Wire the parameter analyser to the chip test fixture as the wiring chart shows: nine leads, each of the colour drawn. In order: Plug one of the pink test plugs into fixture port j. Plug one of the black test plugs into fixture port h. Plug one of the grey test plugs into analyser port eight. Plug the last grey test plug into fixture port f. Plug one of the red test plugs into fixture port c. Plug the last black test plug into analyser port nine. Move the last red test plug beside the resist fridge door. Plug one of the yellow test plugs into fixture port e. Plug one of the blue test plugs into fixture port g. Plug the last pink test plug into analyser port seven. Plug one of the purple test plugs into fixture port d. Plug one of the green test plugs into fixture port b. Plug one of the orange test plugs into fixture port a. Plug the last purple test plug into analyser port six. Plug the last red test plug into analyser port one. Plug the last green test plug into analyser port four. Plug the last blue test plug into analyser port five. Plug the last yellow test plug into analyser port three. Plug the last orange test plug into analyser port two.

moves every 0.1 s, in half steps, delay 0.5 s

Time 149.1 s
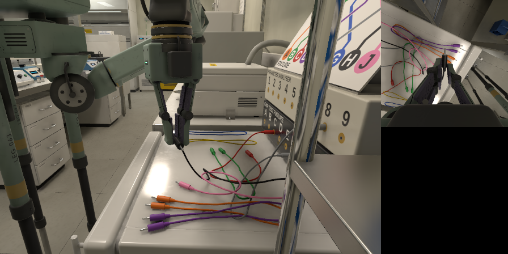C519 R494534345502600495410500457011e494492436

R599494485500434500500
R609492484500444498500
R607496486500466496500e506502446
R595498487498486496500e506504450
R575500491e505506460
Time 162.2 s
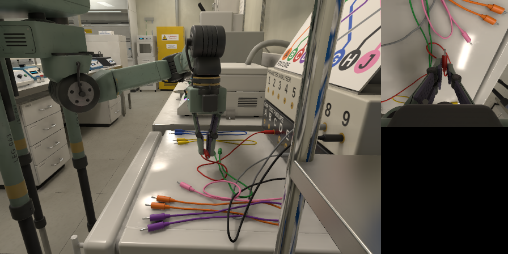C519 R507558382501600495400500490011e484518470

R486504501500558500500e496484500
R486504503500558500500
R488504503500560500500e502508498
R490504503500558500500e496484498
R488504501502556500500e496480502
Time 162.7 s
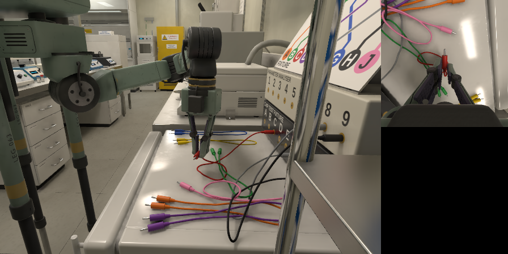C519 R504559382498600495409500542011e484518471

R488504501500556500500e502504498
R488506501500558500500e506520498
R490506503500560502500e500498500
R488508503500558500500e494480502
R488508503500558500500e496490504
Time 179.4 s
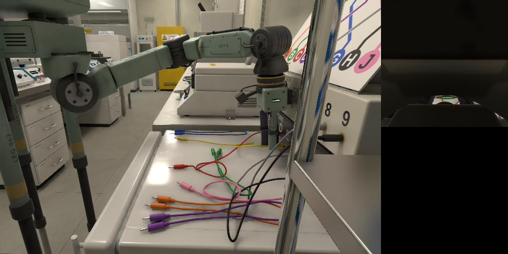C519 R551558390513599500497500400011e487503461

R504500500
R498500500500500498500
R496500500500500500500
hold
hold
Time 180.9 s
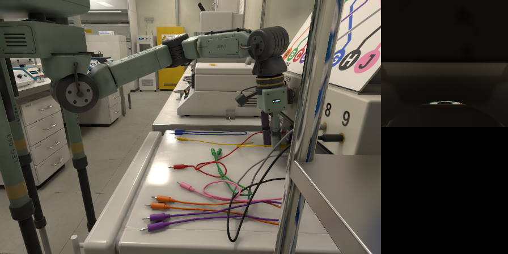C519 R552558390517599500497500400021e486502462

R454488533498580500500e462530551
R456490533498584500500e466540548
R455492535498582500500e469542542
R455496537500582500500e469542538
R451498541500582500500e469542534
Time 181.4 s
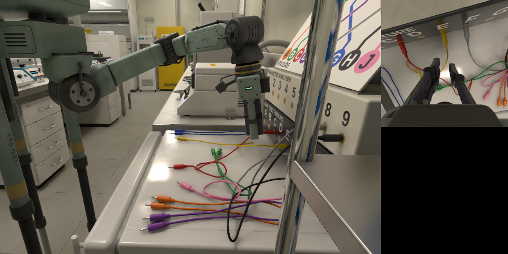C519 R539551395517598494467500406021e479501471

R451498543498582500500e470544532
R449498544498580502500e470544530
R446500550498582502500e468540528
R446504552500582502500e458508527
R446504554500582502500e448478526
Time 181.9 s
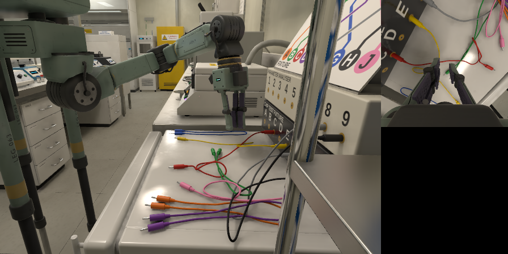C519 R527549404510598483412501453021e469510484

R446506554500580502500e444464524
R446506554498580502500e444462520
R446510556498582502500e439448516
R448512556500582502500e443452512
R450514557500580502500e447458508
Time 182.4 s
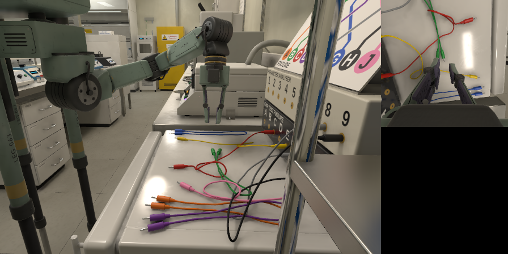C519 R513549417495598479403500524021e459519492

R448516558500580502500e447468508
R445522560500574502500e443480510
R443528562500566502500e437490511
R452534553500548502500e445506512
R469532536500524502500e463516511
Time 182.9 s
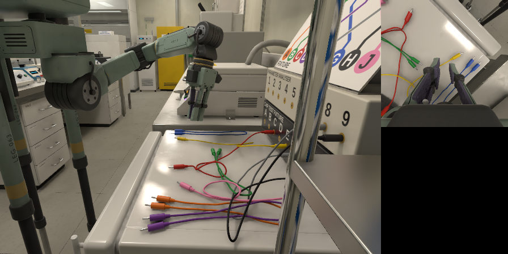C519 R499551431481597487443500582021e444509497

R485526519
hold
hold
hold
hold
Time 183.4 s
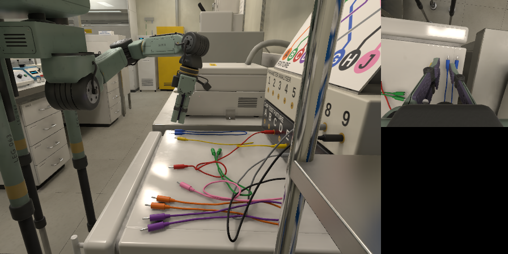C519 R486558446476597498495500600021e429505500

R514508499500500496500
R526514498501500490500
R528520498501498484500
R522522498501498480500
R514526499501498484500e486512505
R508530499501498490500e492512503
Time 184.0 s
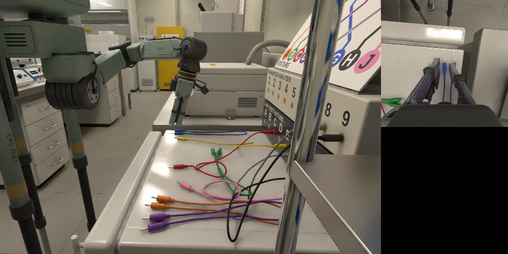C519 R485561447475597499496500600021e426507501

R504528500e494512504
R500522500
R498514500
R500508500500500500479
R500504504
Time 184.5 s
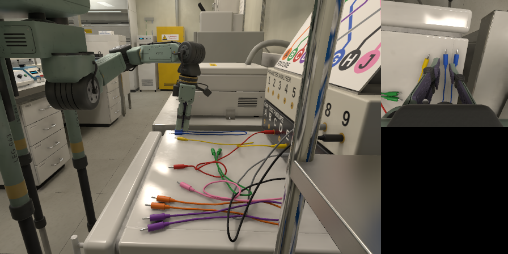C519 R490565447487599499495500600021e426510502

R499504508
hold
hold
hold
hold
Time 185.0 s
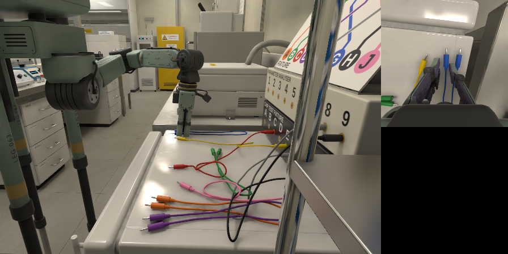C519 R491571447489599500494500600021e426513502

hold
R516484497
R535466492
R553444482e555466484
R566430473500496500500e570454475
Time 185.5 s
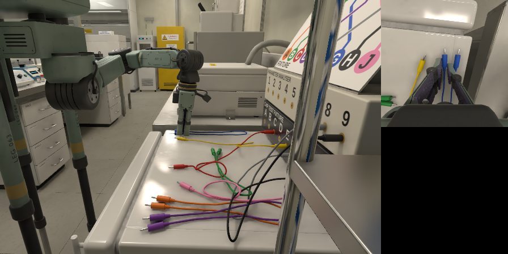C519 R491571447490599499494500600011e425513502

R575424457500480500500e579446466
R574430443502462500500e579444458
R565444437502444498500e569446455
R553458436502432498500e553450458
R542472441502424500500e548478467
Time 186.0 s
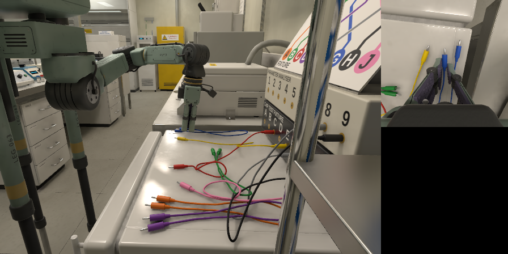C519 R497565446489599499494500600011e431510501

R534480444502422500500e544492473
R530486442500422502500e546506477
R528488440500422502500e542498475
R527492438500422502500e544508475
R524494440502422500500e538502475
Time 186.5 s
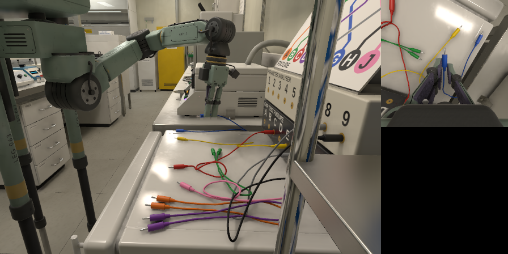C519 R513549434489599498463498593011e450496490

R522498439500422502500e540512475
R523500437500422502500e540510473
R523504435500422502500e542520475
R521506435500422502500
R519508437498420502500e534510472
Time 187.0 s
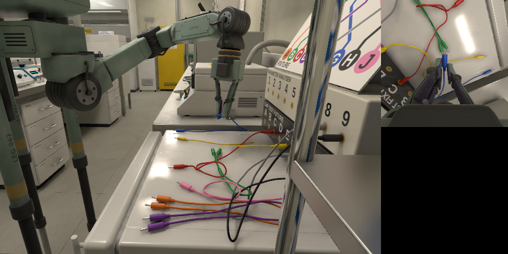C519 R522544416492599492409496541011e462495483

R518510439498420502500e530504472
R518512441498424502500e534516472
R518512441498424500500e532510468
R518514441496420500500e527498466
R518516441496420500500e531506464
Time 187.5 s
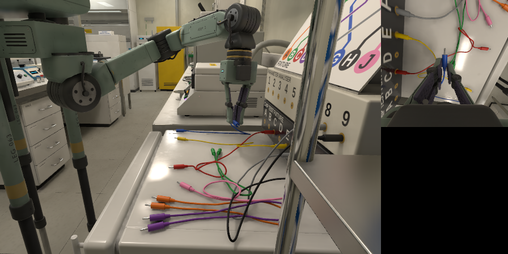C519 R528545400497599488404494474011e473498476

R523520437496422500500e535508458
R529526432496428500500e536498446
R537532429498446500500e539496435
R543534433498466500500e539506435
R544530453e532514448
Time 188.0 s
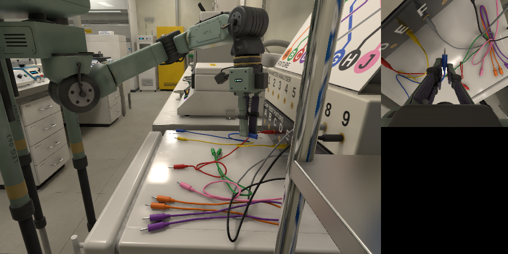C519 R533548385504599487444492417011e481499467

R536520479e518512471
R521508493
R508502499500500498500
R502500500
R500500500
